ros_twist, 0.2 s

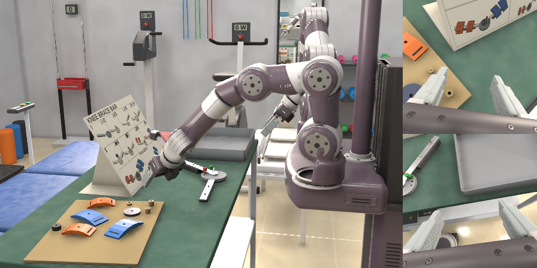R 251 -442 135, 64 0 -77, 0 -100 0, 94. L 546 35 85, 52 -48 -71, -67 -74 1, 74. Base. Camera 89 1379 614, 22 -94 -26, -98 -22 -2

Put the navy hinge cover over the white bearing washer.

right_twist: {linear: {x: 0.000, y: 0.000, z: 0.000}, angular: {x: 0.00, y: 0.00, z: 0.00}}
right_gripper: {position: 0.094}
left_twist: {linear: {x: 0.084, y: 0.215, z: -0.021}, angular: {x: -0.01, y: -0.03, z: 0.73}}
left_gripper: {position: 0.074}
cmd_vel: {linear: {x: 0.000, y: 0.000}, angular: {z: 0.00}}
